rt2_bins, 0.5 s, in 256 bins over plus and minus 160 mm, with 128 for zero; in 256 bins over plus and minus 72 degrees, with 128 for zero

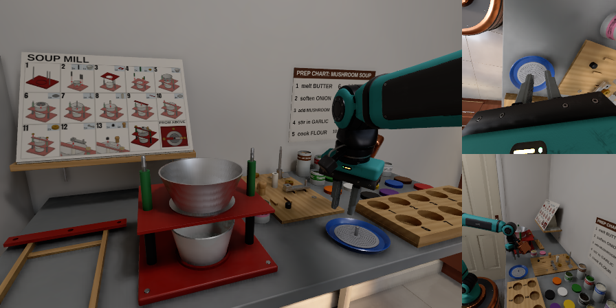R 517 -78 100, 16 -9 -98, 79 61 7, 24. Base. Camera 65 265 353, 95 -18 -26, -18 -98 1

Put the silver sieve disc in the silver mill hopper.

0 137 101 106 124 130 128 199 128 128 128
